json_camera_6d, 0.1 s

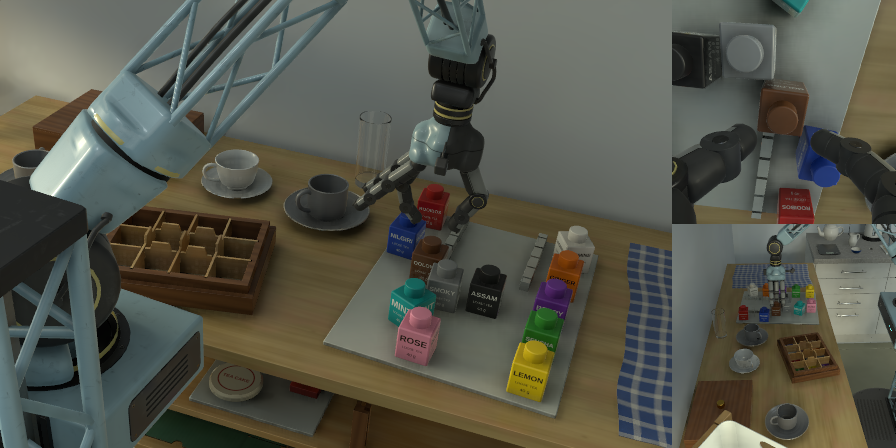R 165 -14 1409, -8 85 53, -96 -21 19, 43, tips 0 -34 176, 30 123 159, 0 32 178, -30 122 159. Base. Camera 849, 7 -85 -53
{"arm": {"position": [0.165, -0.014, 1.409], "rotation": [-0.273, 0.488, -0.829, -0.959, -0.210, 0.192], "gripper": 0.043, "thumb": [0.000, -0.034, 0.176], "index": [0.030, 0.123, 0.159], "middle": [0.000, 0.032, 0.178], "ring": [-0.030, 0.122, 0.159]}, "base": [0.000, 0.000, 0.000]}

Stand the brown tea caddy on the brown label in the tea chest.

{"arm": {"position": [0.164, -0.006, 1.414], "rotation": [-0.265, 0.489, -0.831, -0.962, -0.198, 0.190], "gripper": 0.043, "thumb": [0.000, -0.034, 0.176], "index": [0.030, 0.124, 0.157], "middle": [0.000, 0.033, 0.178], "ring": [-0.030, 0.126, 0.156]}, "base": [0.000, 0.000, 0.000]}
